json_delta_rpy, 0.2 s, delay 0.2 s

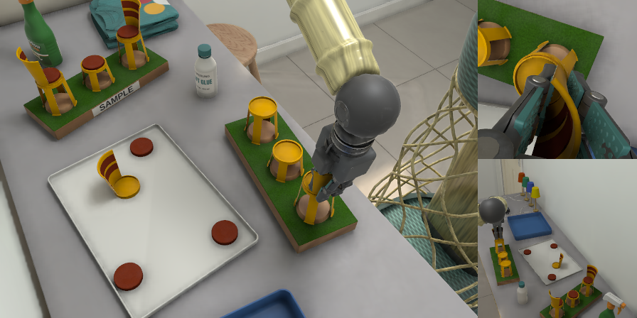R 596 58 144, 0 -16 -99, -2 99 -16, 14. Base. Camera 942 434 797, -26 -58 -77, -91 41 0

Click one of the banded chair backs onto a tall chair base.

{"arm": {"position": {"x": 0.5, "y": 0.1, "z": -1.0}, "rotation": {"roll": 0.0, "pitch": -0.2, "yaw": 0.0}, "grip": 0.29}}
